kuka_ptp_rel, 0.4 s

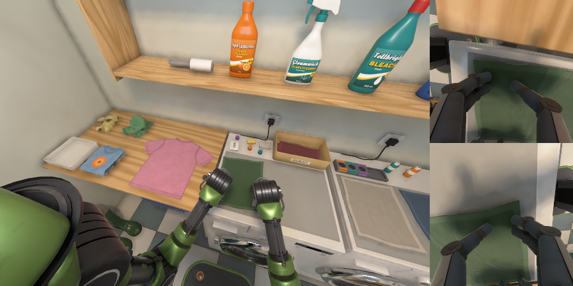R joints -25 -2 123 -17 -84 -156, 461 -82 35, 0 1 -100, -100 6 0, 32, tips 0 -24 146, 12 25 147, -12 24 147. L joints -24 -2 123 -18 -84 -156, 459 88 34, 0 0 -100, 100 7 0, 31, tips 0 24 145, 12 -25 147, -12 -24 147. Torso joints 600. Base. Camera 109 22 757, 66 19 -73, 27 -96 0

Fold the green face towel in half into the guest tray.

R: PTP_REL {A1 2.33, A2 4.81, A3 -5.12, A4 2.35, A5 1.02, A6 -3.27}
R: GRIP(40.0)
R: SET_thumb({thumb_x 0.0, thumb_y -3.0, thumb_z 0.7})
R: SET_index({index_x 0.0, index_y 3.5, index_z -0.6})
R: SET_middle({middle_x 0.0, middle_y 3.8, middle_z -0.3})
L: PTP_REL {A1 1.76, A2 4.17, A3 -4.45, A4 0.21, A5 0.23, A6 -0.12}
L: GRIP(39.2)
L: SET_thumb({thumb_x 0.0, thumb_y 4.8, thumb_z 0.6})
L: SET_index({index_x 0.0, index_y -2.8, index_z -0.4})
L: SET_middle({middle_x 0.0, middle_y -2.4, middle_z -1.0})
